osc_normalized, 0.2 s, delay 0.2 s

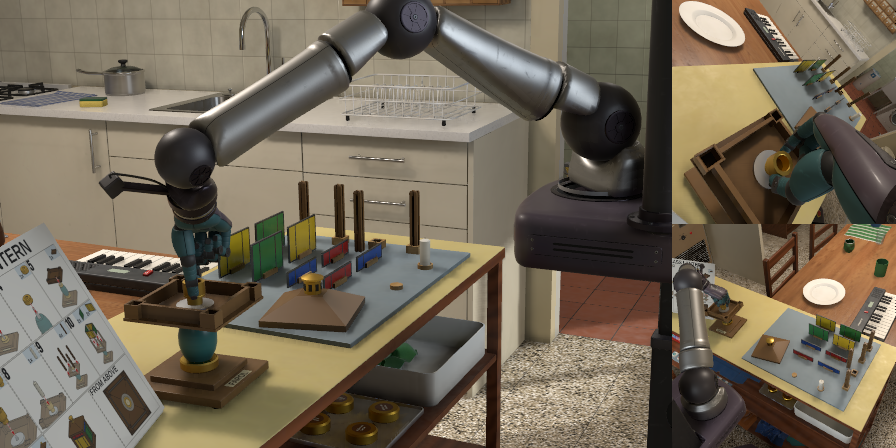R 542 378 1012, 1 -1 -100, 47 -88 2, 16, tips 14 25 124, 15 67 126, 7 45 62, -10 43 56, -22 42 51. Base. Camera -281 1506 1460, 45 -86 -26, -89 -46 -3

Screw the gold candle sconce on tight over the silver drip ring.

[0.004, -0.003, 0.002, 0.001, 0.001, 0.525, 0.52, -0.001, -0.006, 0.001, 0.000, 0.010, 0.001, 0.000, 0.000, 0.000, 0.000, 0.000, 0.000, 0.000, 0.000, 0.000, 0.000, 0.000, 0.000]
